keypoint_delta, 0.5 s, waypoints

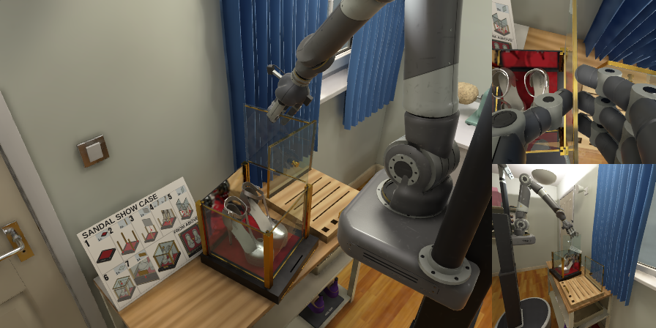R 76 576 1090, -35 86 38, 61 -10 79, 0, tips 0 -12 176, 30 10 178, 0 10 178, -30 10 178. Base. Camera 1814, -2 57 82, 100 4 0

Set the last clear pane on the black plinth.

R500512500500499500500499500t500520490i500489495m500490495r500488495 B500500501
